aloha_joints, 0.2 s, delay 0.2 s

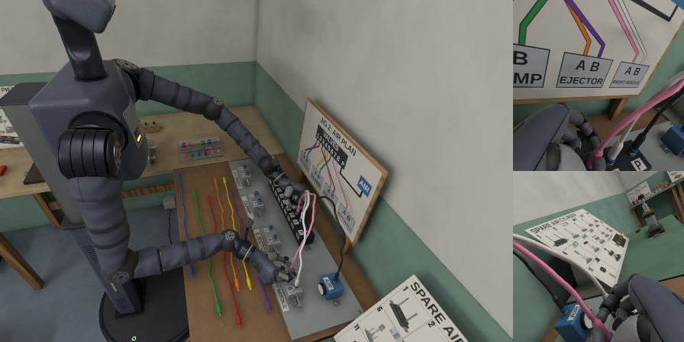R joints -6 11 -10 94 -68 -52 157, 547 -345 83, 94 -5 -35, -1 -99 12, 0, tips 17 35 107, 19 56 108, 6 45 63, -10 43 56, -22 42 51. L joints 65 8 -107 51 40 7 107, 640 -123 91, -9 -83 -55, -99 12 -2, 0, tips 17 -35 105, 19 -56 109, 6 -45 62, -11 -43 55, -22 -42 51. Torso joints 787. Base. Camera 304 -762 843, 19 75 -63, 98 -21 4
[1.138, 0.132, -1.865, 0.892, 0.702, 0.123, 1.861, 0.00, 0.017, -0.035, 0.105, 0.019, -0.056, 0.109, 0.006, -0.045, 0.062, -0.011, -0.043, 0.055, -0.022, -0.042, 0.051, -0.103, 0.199, -0.177, 1.648, -1.182, -0.903, 2.742, 0.00, 0.017, 0.035, 0.107, 0.019, 0.056, 0.108, 0.006, 0.045, 0.063, -0.010, 0.043, 0.056, -0.022, 0.042, 0.051, 0.787, 0.000, 0.000, 0.000]

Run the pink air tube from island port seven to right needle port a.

[1.127, 0.113, -1.880, 0.851, 0.702, 0.147, 1.868, 0.00, 0.020, -0.049, 0.098, 0.022, -0.042, 0.099, 0.006, -0.045, 0.062, -0.011, -0.044, 0.055, -0.022, -0.042, 0.051, -0.100, 0.198, -0.180, 1.617, -1.205, -0.895, 2.772, 0.00, 0.016, 0.053, 0.096, 0.024, 0.036, 0.093, 0.006, 0.045, 0.064, -0.010, 0.043, 0.057, -0.022, 0.042, 0.051, 0.787, 0.000, 0.000, -0.001]
